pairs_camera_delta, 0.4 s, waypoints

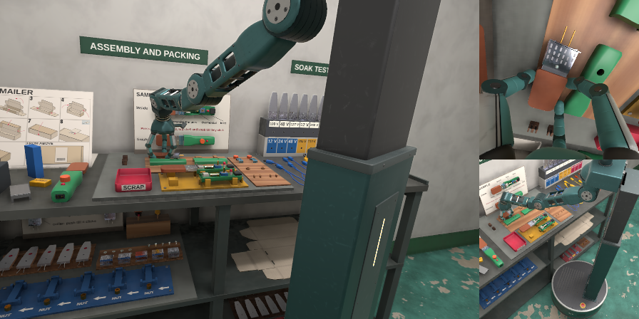R -312 -18 1165, -8 96 27, 15 28 -95, 55, tips 0 -51 153, 17 10 153, -32 18 152. Base. Camera 357, 8 -96 -27

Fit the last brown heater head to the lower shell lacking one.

position x=+0 y=-3 z=-1 rotation rx=-0.1 ry=+0.1 rz=+0.2 grip=-17 thumb thumb_x=+0 thumb_y=+15 thumb_z=-2 index index_x=-13 index_y=-7 index_z=-6 middle middle_x=+4 middle_y=-3 middle_z=-1 | base forward=+0 left=+0 turn_left=+0.0
